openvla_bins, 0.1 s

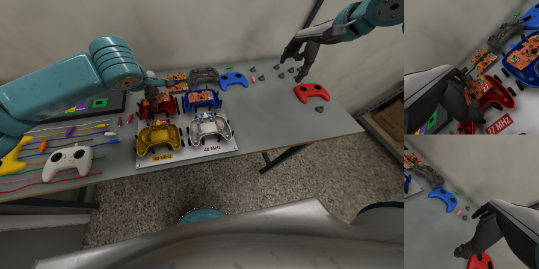R 278 -207 422, 0 50 86, -19 -85 49, 56, tips 15 -1 124, 15 95 126, 6 44 74. L -160 -119 468, 0 51 86, 19 85 -50, 20, tips 17 -22 107, 17 -70 108, 6 -44 66. Base. Camera 400, 0 -50 -86

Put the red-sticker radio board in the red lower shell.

128 128 128 128 128 128 149 128 128 128 128 128 128 128 128 128 128 129 130 129 126 131 12 128 128 128 128 128 128 128 128 128 128 128 128
